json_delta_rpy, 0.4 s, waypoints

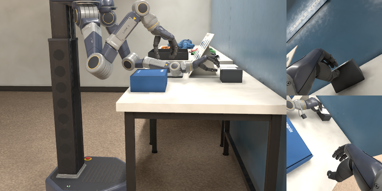R 451 -262 963, 0 0 -100, 90 43 0, 46, tips 15 16 124, 21 77 125, 4 78 125, -12 78 121, -27 81 109. L 726 152 859, 90 -1 -44, -44 0 -90, 11, tips 15 -34 125, 21 -58 126, 4 -61 125, -12 -60 122, -28 -62 109. Base. Camera 529 -1684 1090, -12 97 -21, 99 12 -1

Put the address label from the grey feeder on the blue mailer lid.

{"right": {"rotation": {"roll": -0.1, "pitch": 0.0, "yaw": 0.0}, "grip": 0.49, "thumb": {"thumb_x": 0.1, "thumb_y": 0.4, "thumb_z": 0.0}, "ring": {"ring_x": 0.0, "ring_y": 0.6, "ring_z": 0.0}, "little": {"little_x": 0.1, "little_y": -0.1, "little_z": 0.0}}, "left": {"grip": 0.00, "thumb": {"thumb_x": 0.1, "thumb_y": -7.8, "thumb_z": 0.1}, "index": {"index_x": 0.0, "index_y": 7.3, "index_z": 0.1}, "middle": {"middle_x": 0.0, "middle_y": 6.9, "middle_z": 0.5}, "ring": {"ring_x": 0.0, "ring_y": 8.0, "ring_z": 0.0}, "little": {"little_x": -0.1, "little_y": 8.9, "little_z": 0.0}}}
